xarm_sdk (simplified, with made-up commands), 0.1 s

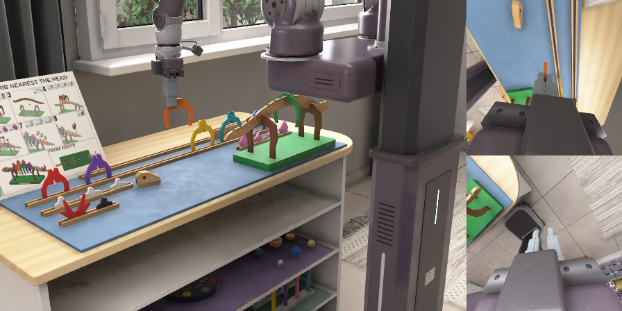R 145 -440 1008, 0 0 -100, -47 -88 0, 16. L 488 172 934, 1 1 -100, 93 -37 0, 5. Base. Camera -695 1147 1280, 66 -68 -31, -72 -69 -2
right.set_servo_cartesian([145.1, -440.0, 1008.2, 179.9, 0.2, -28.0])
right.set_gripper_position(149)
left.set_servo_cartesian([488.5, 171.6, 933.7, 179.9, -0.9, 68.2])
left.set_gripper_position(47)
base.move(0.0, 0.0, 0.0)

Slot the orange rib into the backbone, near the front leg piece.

right.set_servo_cartesian([144.9, -439.9, 1008.4, 180.0, 0.2, -28.0])
left.set_servo_cartesian([468.3, 119.4, 958.3, 180.0, -0.1, 58.2])
left.set_gripper_position(1)
base.move(0.1, 0.0, 0.0)
